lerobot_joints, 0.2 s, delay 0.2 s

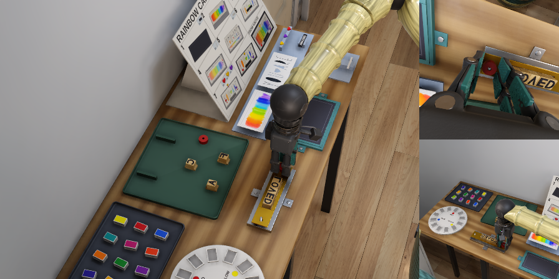R joints 108 35 83 122 104 85 -102, 569 -15 45, 0 0 -100, -13 99 0, 28. Torso joints 473. Camera 130 1000 1472, 35 -53 -77, -86 -51 -3
{"j1.pos": 108.4, "j2.pos": 34.9, "j3.pos": 83.0, "j4.pos": 122.1, "j5.pos": 104.5, "j6.pos": 85.2, "j7.pos": -102.0, "grip.pos": 25, "t1.pos": 473.5}

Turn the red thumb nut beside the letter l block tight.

{"j1.pos": 107.2, "j2.pos": 34.7, "j3.pos": 84.1, "j4.pos": 122.0, "j5.pos": 103.9, "j6.pos": 86.4, "j7.pos": -119.7, "grip.pos": 11, "t1.pos": 474.4}
